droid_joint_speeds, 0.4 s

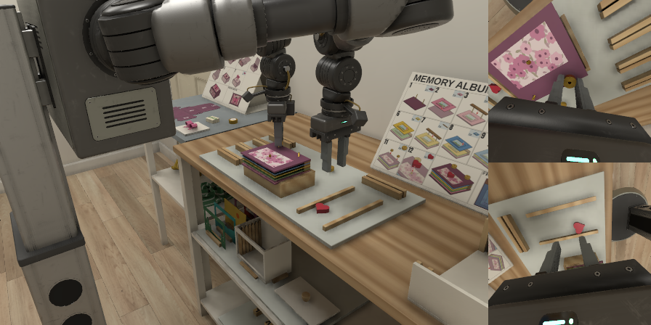R joints 99 33 -111 112 -72 0 78, 479 -235 133, 0 0 -100, -100 0 0, 36. L joints 104 -5 -127 89 -52 14 -39, 508 11 111, 0 0 -100, 69 73 0, 22. Torso joints 787. Base. Camera -115 -812 512, 47 78 -41, 84 -54 -5

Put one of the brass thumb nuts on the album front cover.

[-0.01, 0.00, 0.00, 0.00, 0.00, 0.00, 0.00, 0.67, 0.01, -0.01, -0.04, 0.00, 0.04, 0.01, -2.21, 1.00, 0.002, 0.000, 0.000, 0.000]
